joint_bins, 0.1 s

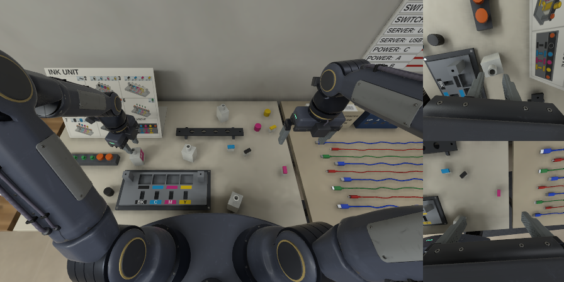R joints -10 2 -10 114 -22 66 10, 356 -268 1061, 0 0 -100, 0 -100 0, 110. L joints -6 28 -22 109 -14 40 72, 422 297 917, 0 0 -100, 97 -26 0, 36. Torso joints 541. Base. Head 0 57. Camera 42 0 1544, 54 0 -84, 0 -100 0

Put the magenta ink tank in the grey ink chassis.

128 128 128 128 128 128 128 255 131 131 128 129 128 123 126 83 128 128 128 128 128 128
